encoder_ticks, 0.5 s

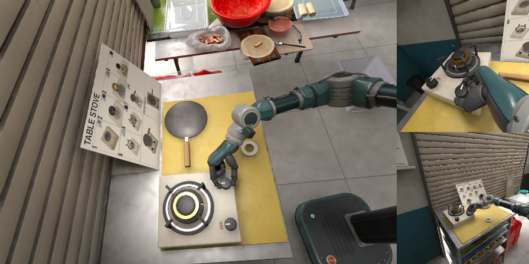R joints 26 50 -21 84 95 -51 14, 601 -239 934, 0 77 -64, 100 -2 -2, 17, tips 17 23 124, 17 66 125, 7 45 63, -10 43 56, -22 42 51. Torso joints 727. Base. Camera 638 -76 1622, 1 -47 -88, -97 19 -12
2340,2617,1814,2999,3124,1467,2209,17,17,23,124,17,66,125,7,45,63,-10,43,56,-22,42,51,727,0,0,2048

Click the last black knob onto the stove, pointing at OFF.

2342,2613,1815,2991,3127,1465,2198,29,16,13,124,15,77,125,7,44,67,-10,42,57,-21,40,53,727,0,0,2048
